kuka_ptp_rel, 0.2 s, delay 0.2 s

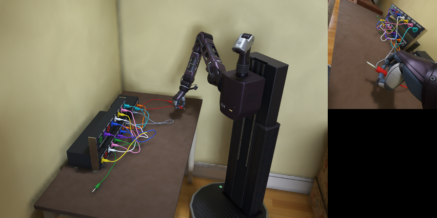R joints 29 126 -100 129 53 18 32, 171 -388 80, -2 20 -98, 100 9 0, 2, tips 15 28 90, 16 48 91, 6 38 53, -8 36 47, -18 35 43. Torso joints 631. Base. Camera 1125 1113 1054, -43 -77 -48, -88 48 1

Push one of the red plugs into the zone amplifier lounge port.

PTP_REL {A1 -0.04, A2 0.00, A3 -0.05, A4 -0.06, A5 -0.04, A6 0.12, A7 0.02}
GRIP(0.0)
SET_base({forward 31.4, left 37.4, turn_left 0.87})
